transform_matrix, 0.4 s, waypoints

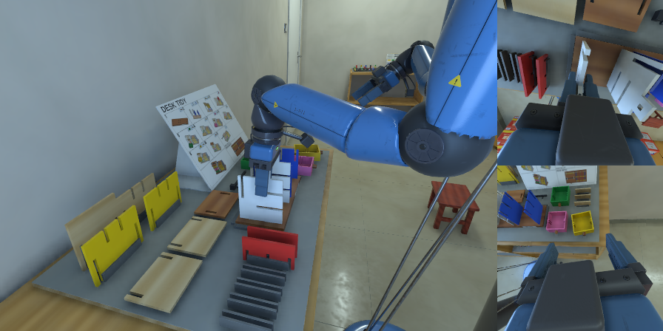R 304 -473 1059, 72 26 -64, 34 -94 1, 94. L 437 55 939, 8 2 -100, 17 -98 0, 18. Base. Camera 188 583 1267, 43 -80 -42, -89 -46 -4
right matrix: 0.604 0.340 0.721 0.304 0.224 -0.940 0.256 -0.473 0.765 0.006 -0.644 1.059; gripper: 0.094
left matrix: 0.982 0.174 0.079 0.437 0.173 -0.985 0.019 0.055 0.081 -0.005 -0.997 0.939; gripper: 0.018
base: 0.000 0.000 0.000

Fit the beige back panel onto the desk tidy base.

right matrix: 0.604 0.340 0.721 0.304 0.224 -0.940 0.256 -0.473 0.765 0.006 -0.644 1.060
left matrix: 0.983 0.166 0.082 0.439 0.165 -0.986 0.015 0.057 0.084 -0.001 -0.996 1.004
